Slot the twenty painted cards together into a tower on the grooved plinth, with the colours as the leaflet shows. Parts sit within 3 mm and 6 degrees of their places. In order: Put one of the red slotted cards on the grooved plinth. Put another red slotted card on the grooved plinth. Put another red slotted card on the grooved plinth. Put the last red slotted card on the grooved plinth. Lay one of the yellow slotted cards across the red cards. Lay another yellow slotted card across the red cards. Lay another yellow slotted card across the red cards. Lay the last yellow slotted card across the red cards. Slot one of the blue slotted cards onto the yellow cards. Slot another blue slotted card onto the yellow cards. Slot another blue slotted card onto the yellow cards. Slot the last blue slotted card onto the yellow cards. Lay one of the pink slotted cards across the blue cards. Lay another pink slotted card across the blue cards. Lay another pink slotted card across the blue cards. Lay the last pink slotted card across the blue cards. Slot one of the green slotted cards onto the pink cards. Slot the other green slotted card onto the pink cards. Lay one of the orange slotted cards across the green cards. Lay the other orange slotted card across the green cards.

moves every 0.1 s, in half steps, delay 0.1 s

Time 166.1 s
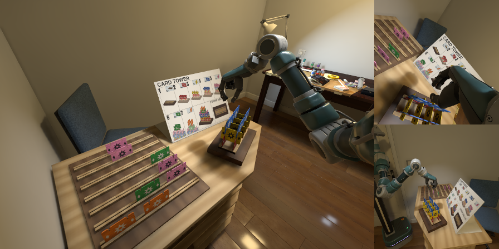C534 R544573402502600501419501559017t515531624i524562625m507563625r490540566l479539560e602572335

R447500489e474500515
R440500484500498500500e475496517
R432500482e475494517
R429498479499498502500e473492518
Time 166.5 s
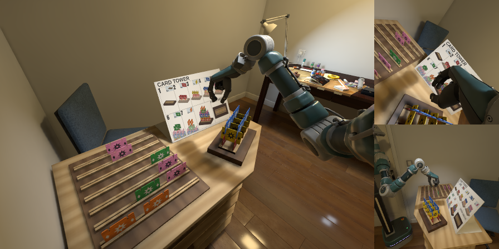C534 R531573400502600500419501558017t515531624i524562625m507563625r490540566l479539560e596571339

R424496475e472492520
R421498472501498503500e470492522
R420498469502496501500e470490522
R419496465502496501500
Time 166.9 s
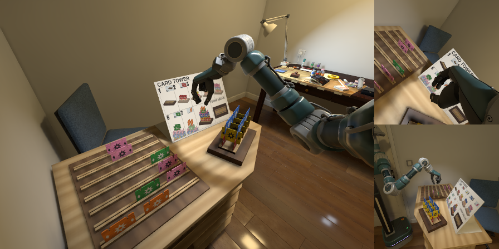C534 R516573396501600500418501557017t515531624i524562625m507563625r490540566l479539560e592569342

R418496460503498503500
R421498457503498503500
R425498454504498501500e470480520
R428500451506498502500e474474521
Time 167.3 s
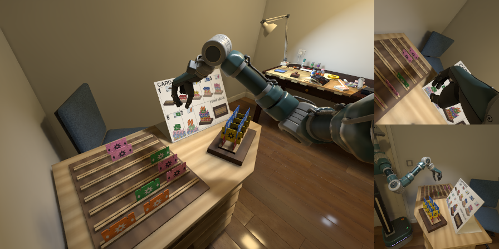C534 R498573388501600502417500555017t515531624i524562625m507563625r490540566l479539560e584566347

R432502450e475476519
R439504450503500503500e475476519
R443506450505500504500e477470520
R451510450506500502500e481470519
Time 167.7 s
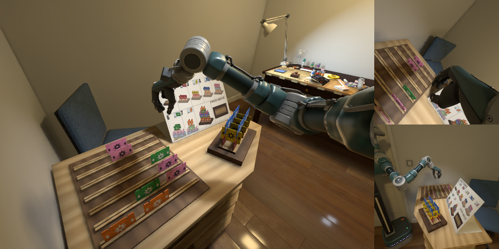C534 R483574378500600505416497555017t515531624i524562625m507563625r490540566l479539560e578560352

R459514453506500502500e482470515
R466518455503502503500e487468515
R474520458503502503500e491462516
R481524462504502501500e493464515
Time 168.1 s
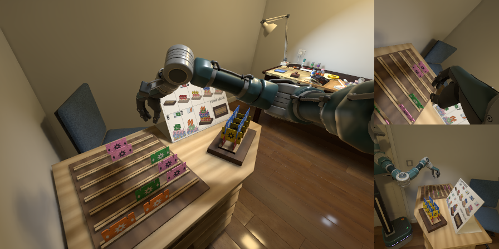C534 R472577367499600509417494556017t515531624i524562625m507563625r490540566l479539560e573551357

R489526465504504501500e496464513
R496528469502506501500e498464512
R504530474502506501500e505466510
R509532478501506503500e508466509
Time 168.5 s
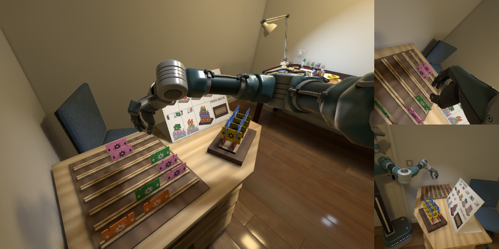C534 R470584361499599512419492558017t515531624i524562625m507563625r490540566l479539560e572544359

R515534482499506502500e510468508
R520534485498506499500e508468507
R525536487498508499500e511470506
R529534489497508501500e514474502
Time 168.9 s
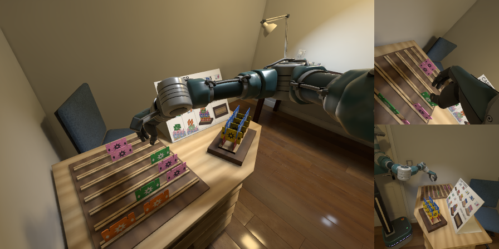C534 R473591358499599512422492562017t515531624i524562625m507563625r490540566l479539560e573538361

R531534489496508501500e514474502
R534534492496510501500e512474502
R534530494496510501500e515480501
R534530494494508498500e513482500
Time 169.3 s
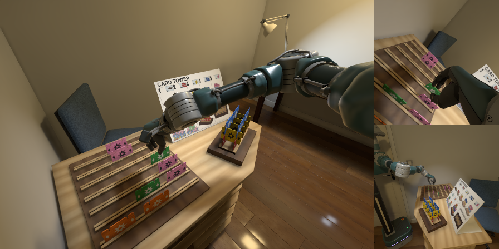C534 R479598356499600510426493567017t515531624i524562625m507563625r490540566l479539560e575534361

R534528494494508498500e515482501
R534524494496510501500e517486499
R532524494496510501500e517490499
R530522493494508500500e515490499
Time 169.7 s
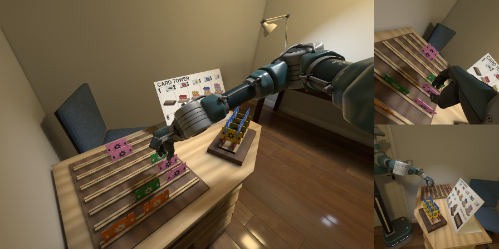C534 R486605356500600506431496572017t515531624i524562625m507563625r490540566l479539560e578530361

R527518494496506501500e513490498
R525516494496506499500e509492499
R521514494496506499500
R516510495496504501500
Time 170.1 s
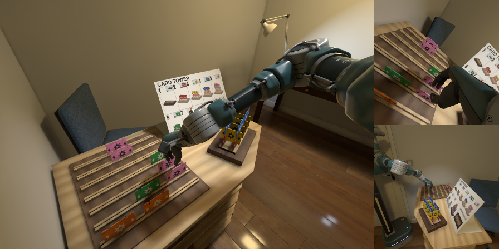C534 R492609355500600502435498576017t515531624i524562625m507563625r490540566l479539560e580528361

R516508495497504501500
R512506496
hold
hold
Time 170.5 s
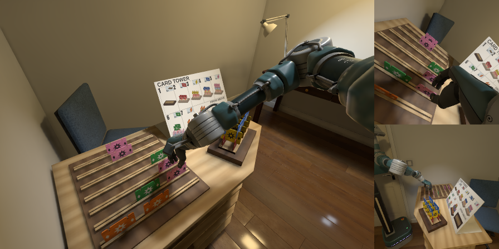C534 R495612354500600500437499578017t515531624i524562625m507563625r490540566l479539560e582528360

hold
R502502501
R503508505499502497500
R502522507t500505500i500495500m499496500
R501544504
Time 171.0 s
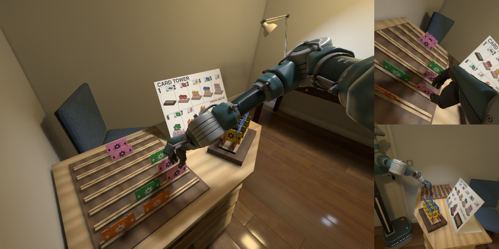C534 R495613355501600500438501578017t515531624i524562625m507563625r490540566l479539560e581529360

R501550498t500505500i500495500m500495500
R501534498t500504500i500495500m500496500
R501516498t500504500i500495500m500496500
R503506497t500504500i500495500m500495500
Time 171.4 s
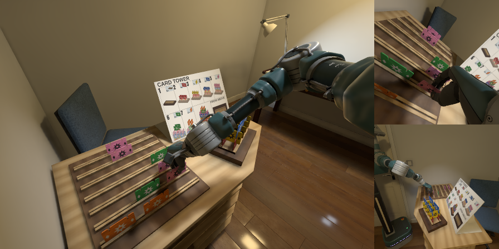C534 R495622356501600499438501578006t515536624i524557626m506558625r490540566l479539560e578531361

R501502496t500504500i500495500m500495500
Rt500505500i500499500m500495500
Rt500504498i499497498m500499499
Rt501509496i498495497m500497497r500500497l500500498
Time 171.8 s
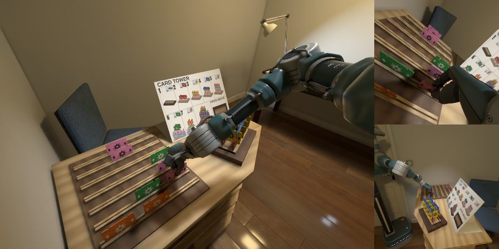C534 R495622356501600500438501578000t515539625i524553626m506553626r490540566l479539560e578532361

Rt501513495i498493497m499495497
Rm499495497r500500497l501500497
Rr500500497l501501497
R503492499r500500497
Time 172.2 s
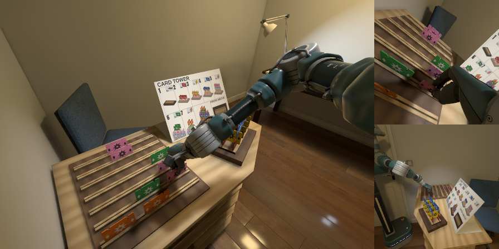C534 R495623356501600500438501578000t515541624i524553626m506554625r490540563l479539557e578532361

R503478499t502511496r500500497l500500498
R501458498i498492497r500500497l500500498
R503440499500502500500
R511430506500506500500r500501497l500501498
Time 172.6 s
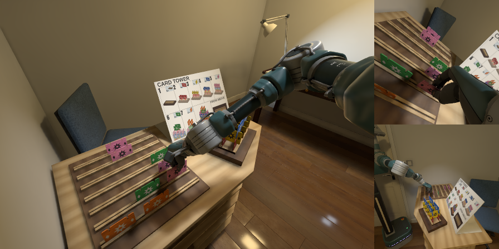C534 R495618356501600500438501578000t515541624i524553626m506554625r490540560l479539554e580530361

R524428516502516501500
R540434526502526501500
R553442532502532501500i498493498r499501499l500501499
R560450537501536498500
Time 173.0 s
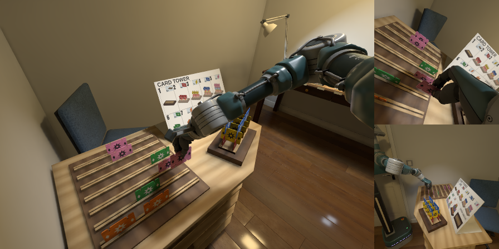C534 R500603359500600500447500585000t515541624i524553625m506554625r490541557l479540552e589525359

R560458537501538498500
R559464538503538499500i499493497r500501499l500501499
R559468538503538499500
R561468539503538499500
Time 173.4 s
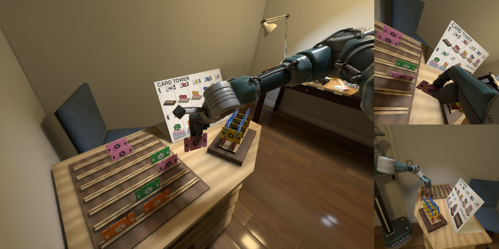C534 R513594368501600501473499596000t515541624i523553626m506554625r490542557l478542551e599521355

R561470539503538499500
R561470539503538499500
R559468538503538499500
R559468538502538501500
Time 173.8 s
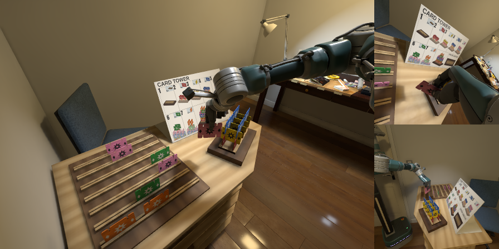C534 R528586378501600502505498600000t515541624i524552625m506554625r490543556l478542551e608517350

R561470537502538501500
R561470539503538499500
R559472538503536499500
R555478537503534499500
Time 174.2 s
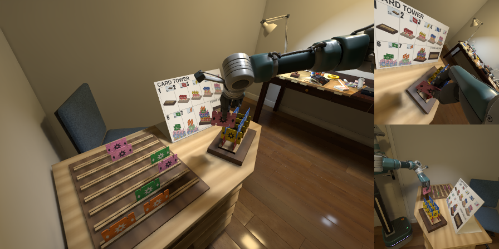C534 R542580387501600503533497594000t515541624i524552625m506554625r490543556l478542551e614515346

R549488531501532498500
R537500521501524498500
R520510511501512498500
R508512503503506499500
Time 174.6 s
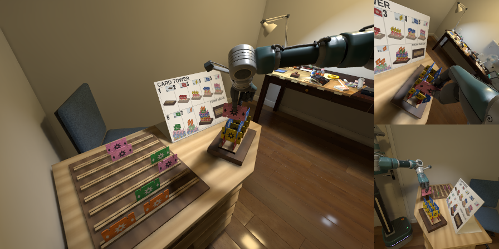C534 R551578393502600503551497586000t515541624i524552625m506554625r490543556l478542551e615515345

R501508498502502501500
hold
R501498498
hold
